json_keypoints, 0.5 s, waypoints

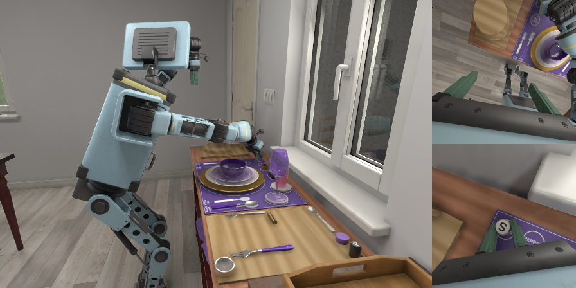R 709 93 40, 51 27 -82, 47 -88 0, 28. L 355 246 470, 0 0 -100, 0 -100 0, 110. Base. Camera 79 -1151 524, 27 92 -29, 96 -28 -1
{"right": {"points": [647.5, 61.0, 138.0, 697.3, 114.4, 39.7, 719.9, 71.6, 39.9]}, "left": {"points": [354.7, 246.0, 590.0, 354.6, 180.7, 470.2, 354.6, 310.7, 469.8]}, "base": [0.0, 0.0, 0.000]}

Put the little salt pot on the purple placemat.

{"right": {"points": [647.5, 61.0, 128.0, 699.6, 110.0, 29.8, 717.6, 75.9, 29.9]}, "left": {"points": [354.7, 246.0, 590.0, 354.5, 180.6, 470.2, 354.5, 310.6, 469.8]}}
